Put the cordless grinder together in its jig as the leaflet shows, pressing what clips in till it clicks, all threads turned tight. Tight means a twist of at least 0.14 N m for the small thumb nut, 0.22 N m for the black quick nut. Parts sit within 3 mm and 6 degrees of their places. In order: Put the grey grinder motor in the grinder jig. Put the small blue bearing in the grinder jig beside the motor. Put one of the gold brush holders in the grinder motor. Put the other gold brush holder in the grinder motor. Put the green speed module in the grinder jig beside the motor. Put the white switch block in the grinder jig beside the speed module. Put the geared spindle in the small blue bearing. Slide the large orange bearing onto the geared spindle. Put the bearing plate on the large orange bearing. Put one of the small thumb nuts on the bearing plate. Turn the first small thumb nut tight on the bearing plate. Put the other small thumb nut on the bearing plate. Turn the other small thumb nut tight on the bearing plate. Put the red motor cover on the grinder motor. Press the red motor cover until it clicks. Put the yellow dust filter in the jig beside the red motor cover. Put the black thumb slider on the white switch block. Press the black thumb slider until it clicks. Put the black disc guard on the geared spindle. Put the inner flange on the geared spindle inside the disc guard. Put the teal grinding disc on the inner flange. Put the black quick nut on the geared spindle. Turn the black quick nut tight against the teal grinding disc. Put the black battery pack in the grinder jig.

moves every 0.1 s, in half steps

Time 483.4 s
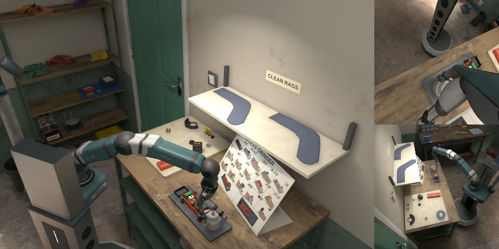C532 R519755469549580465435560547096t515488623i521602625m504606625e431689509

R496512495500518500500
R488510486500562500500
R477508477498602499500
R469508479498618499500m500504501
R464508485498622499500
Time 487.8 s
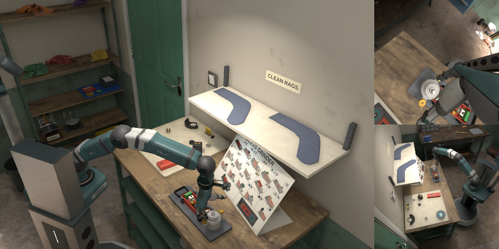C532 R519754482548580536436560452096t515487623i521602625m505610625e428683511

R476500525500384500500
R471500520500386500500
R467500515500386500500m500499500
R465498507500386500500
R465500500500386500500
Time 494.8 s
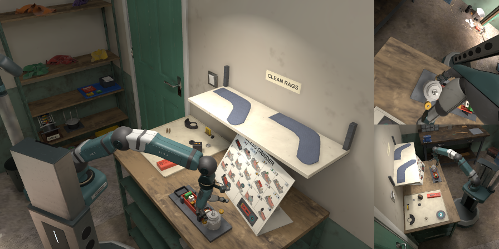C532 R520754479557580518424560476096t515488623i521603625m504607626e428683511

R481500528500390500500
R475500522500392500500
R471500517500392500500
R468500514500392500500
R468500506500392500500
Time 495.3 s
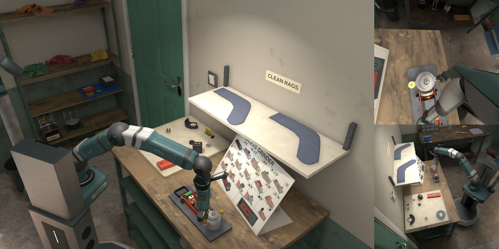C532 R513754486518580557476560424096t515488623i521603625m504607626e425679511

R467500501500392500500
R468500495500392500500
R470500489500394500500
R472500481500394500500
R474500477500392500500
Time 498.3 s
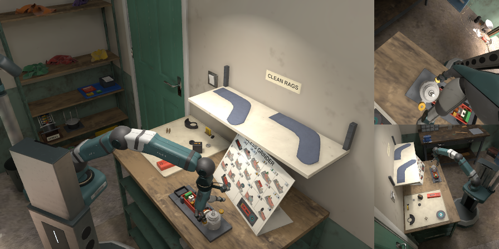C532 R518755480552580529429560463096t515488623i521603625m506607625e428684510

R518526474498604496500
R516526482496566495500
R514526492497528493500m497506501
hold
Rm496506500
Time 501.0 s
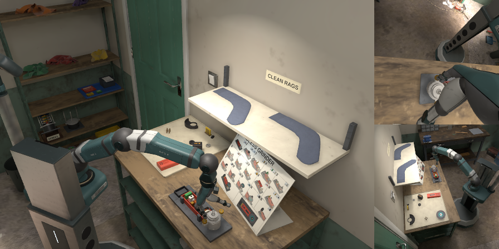C532 R521751474560580494421561507096t515487623i521604625m504607625e429685510

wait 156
R499500502500498500500
R498500503500492500500
R492502509499482497500
R488502516497474493500
R485502521495466492500
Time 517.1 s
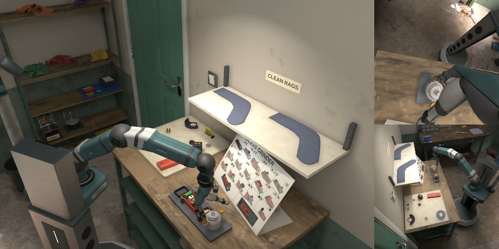C532 R519751477563578502422563496096t515487623i521604625m504607625e427681511

R484502523495462492500
R484504523495462492500
R484504523494462494500
R483502525494460494500
R485502524494460494500
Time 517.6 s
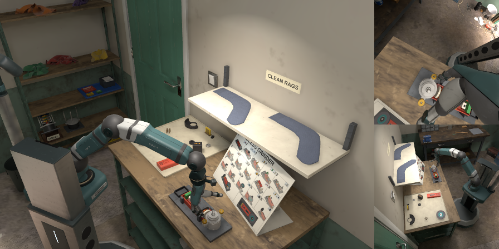C532 R515752484563575520433566467096t515487623i521604625m504607625e420672514

R485504524494462494500
R485504524494462494500
R485504524492462493500
R485502524491462495500
R485502524491462495500
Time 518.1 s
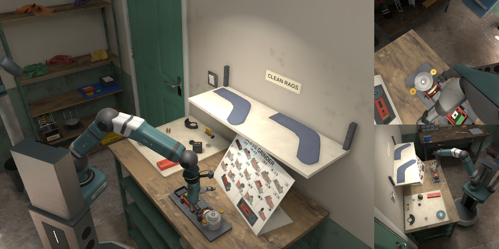C532 R512753490558573536452566442096t515487623i521604625m504607625e414666517

R488502523491462495500
R488504523490462494500
R487502525490462494500
R485504524489462495500
R487502525489462495500
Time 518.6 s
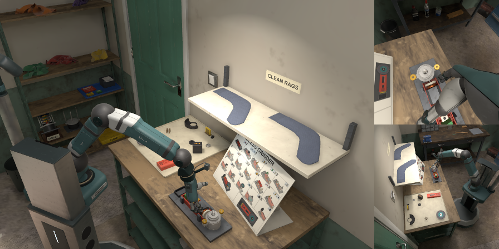C532 R508754497547575547478562425096t515487623i521604625m504607625e410662520

R487504525489462495500
R487502525489462495500
R487502525489464495500
R487502525489464495500
R489502526487462494500
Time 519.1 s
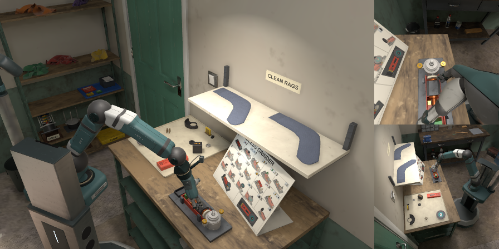C532 R504755503533578552507553416096t515487623i521604625m504607625e406659522

R492502525486462496500
R493502526486462496500
R494502525486464496500
R494502525486464496500
R497502524486464496500
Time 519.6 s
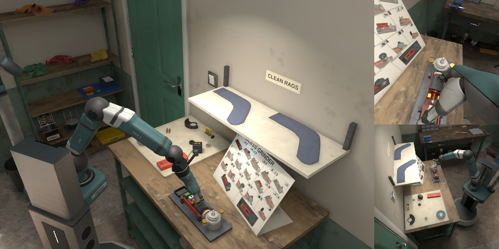C532 R502755510519584551537542417096t515487623i521604625m504607625e403658525

R502502524484464495500
R503500525484464495500
R504502524484464495500
R504502524484464495500
R507502523484464495500
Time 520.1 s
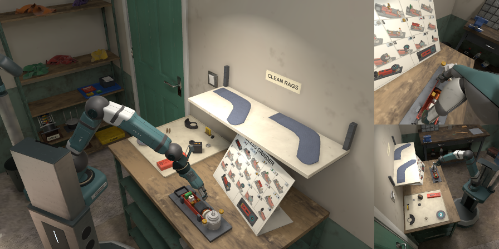C532 R503756515507590543564529429096t515487623i521604625m504607625e403657527

R509500524484464495500
R510502522484466495500
R512502523483466494500
R512502523483464494500
R512502523482464496500
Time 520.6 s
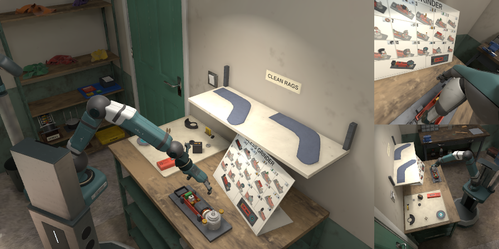C532 R505757520499596529584516449096t515487623i521604625m504607625e404657528

R513502522482466496500
R513502522483466494500
R510504522481466493500
R509504524480466495500
R509504524480466495500
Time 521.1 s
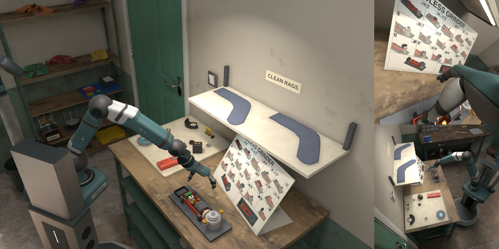C532 R508758525498599511597505475096t515487623i521604625m504607625e405658530

R512502523480466495500
R510502522481468493500
R510502522481468493500
R509504524478466494500
R509504524478466494500
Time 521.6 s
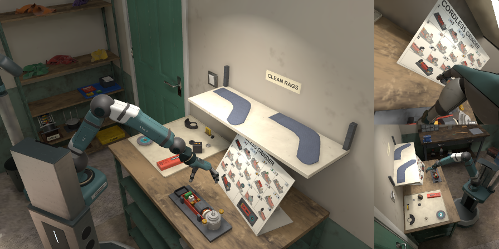C532 R510758529501600494600499501096t515487623i521604625m504607625e406659532

R510504522479468492500
R509504524479468492500
R509504524478468494500
R509504524478468494500
R508504521477470491500
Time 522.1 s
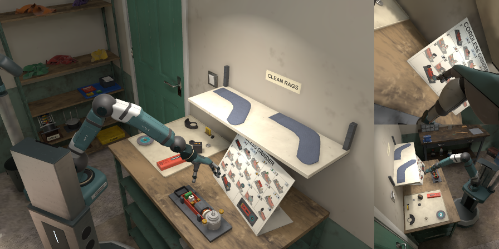C532 R513759535513596475594496533096t515487623i521604625m504607625e408659535

R508504521477470491500
R507504523476468493500
R507506523476470493500
R506506520477472491500
R506504518479476492500
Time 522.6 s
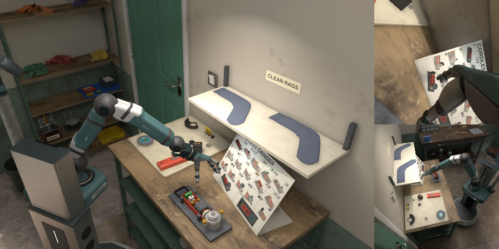C532 R516760539528588461582499557096t515487623i521604625m504607625e409660537

R505502515485482493500
R502502508492490498500
R501500503
R500500500500500500500
R500500500
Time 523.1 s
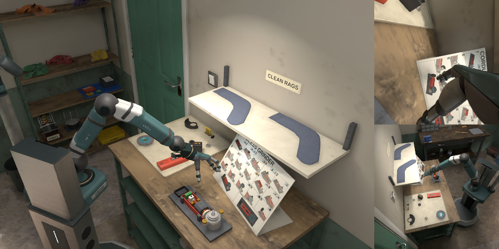C532 R517761540532585458579500562096t515487623i521604625m504607625e409660538

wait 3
Rm500498500
Ri499502499m500482499
Ri497502499m500453485
Ri495502499m501446465
Rm502459454
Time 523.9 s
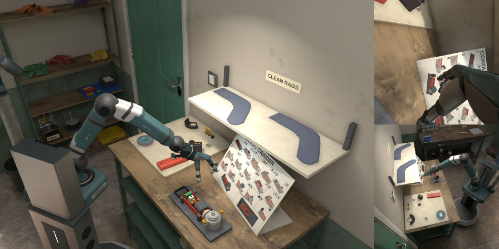C532 R517761540532585459579500562077t515488623i517604624m505554602e409660538

Rm502482464
Rm501494482
Rm501498494
Rm500499498
B500500502
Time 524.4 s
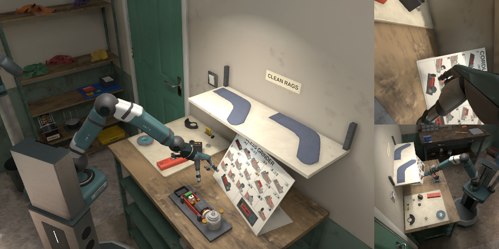C532 R517761540532585459579500562072t515488623i516606624m506543575e409660538

B500500508
B500500518
B500500529
R499500502 B500500538
B500500547
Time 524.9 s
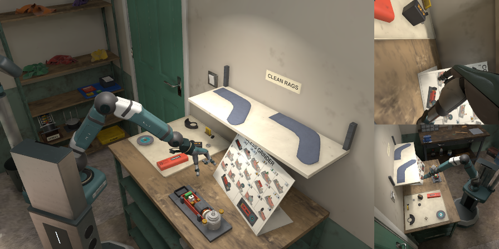C532 R515761552535585461574500567072t515488623i515606624m506543574e408660542

R499500502 B500500555
B500500563
R499498502 B500500569
B500500576
R499500502 B500500580
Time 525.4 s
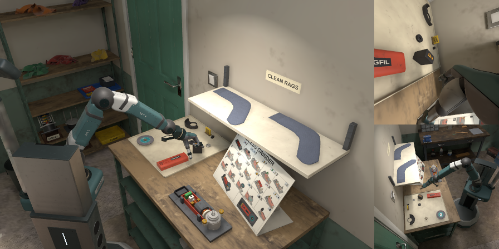C532 R502760592544585471554500584072t515488623i515606624m506543574e402660553

B500500583
B500500585
B500500587
B500500587
B500500586
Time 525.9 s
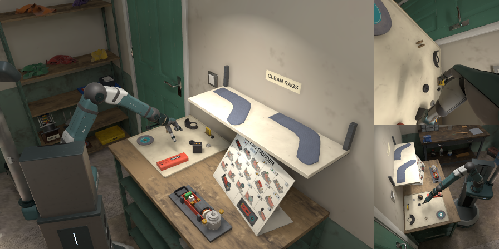C532 R474761632550585486527500596072t515488623i515606624m506543574e390660565

B500500584
B500500579
B500500574
B500500568
B500500562
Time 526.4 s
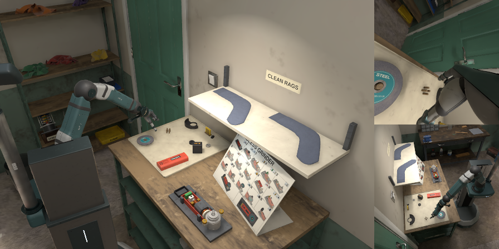C532 R440761659552585500500500600072t515488623i515606624m506543574e377660573

B500500556
R500500500 B500500547
B500500538
B500500527
R502500501 B500500518
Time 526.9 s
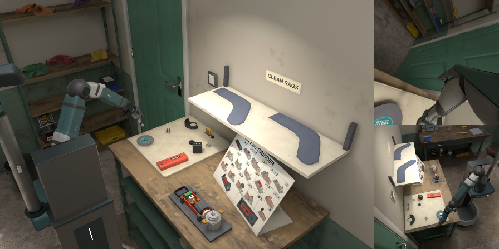C532 R420761670552585507486500599072t515488623i515606624m506543574e369660576

R503500499
hold
hold
hold
hold
B499500500
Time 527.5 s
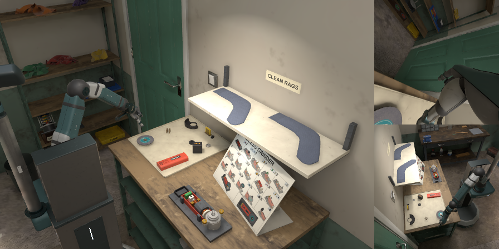C532 R419761670552585507485500599072t515488623i515606624m506543574e368660576

B495500500
B488500500
B481500500
B474500500
B468500500
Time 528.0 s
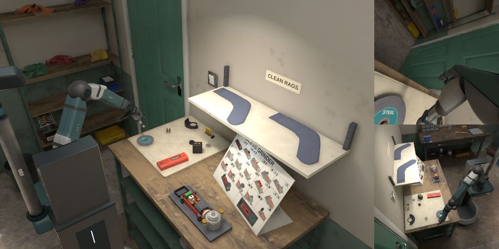C532 R423761665552585507485500599072t515488623i515606624m506543574e372660570

B462500499
B456500499
B450500499
B445500499
B440500499
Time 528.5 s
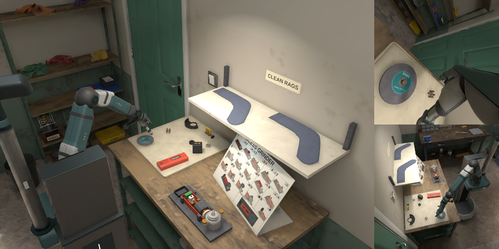C532 R437761646552585507486500599072t515488623i515606624m506543574e386660551

B436500499
B433500499
B429500499
B427500499
B424500499
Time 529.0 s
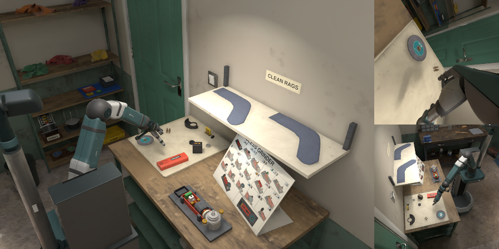C532 R458761617552585507486500599072t515488623i515606624m506543574e406660523

B423500499
B423500499
B422500499
B422500499
B423500498
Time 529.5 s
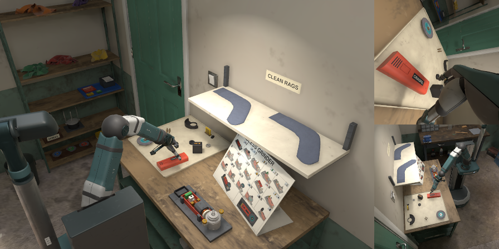C532 R481761585552585507486500599072t515488623i515606624m506543574e429660490

R500500500 B425500498
B427500499
B430500499
B433500499
B436500499
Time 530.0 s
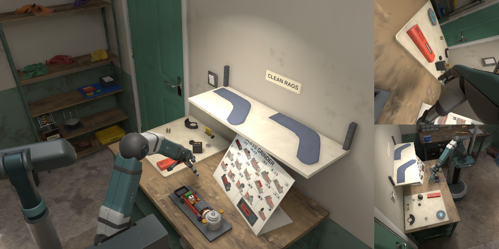C532 R503761554552585507487500599072t515488623i515606624m506543574e450660460

B441500499
B446500499
B452500499
B457500499
B463500499
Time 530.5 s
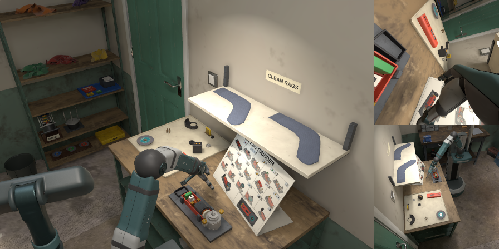C532 R519761532552585507487500599072t515488623i515606624m506543574e466660438

B469500500
B476500500
B482500500
B489500500
hold
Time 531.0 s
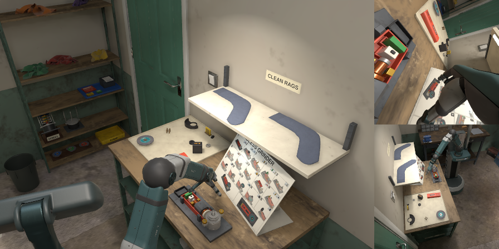C532 R525761523552585507487500599072t515488623i515606624m506543574e473660429

hold
R498500503t500502501i500499501
R495500504500498500500t500516502i500489502
R487502513t500516501
R471506536500492500500t500513501
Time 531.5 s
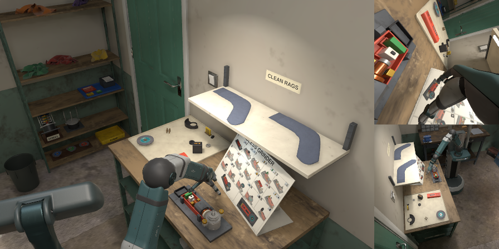C532 R525761523552585507486500599057t515498624i516597626m506543574e472661429

R453510558500488500500i500495500
R438514575500484500500
R430514584502484501500i500496500
R428514587502484501500
R425514588502484501500t500501500i500495500
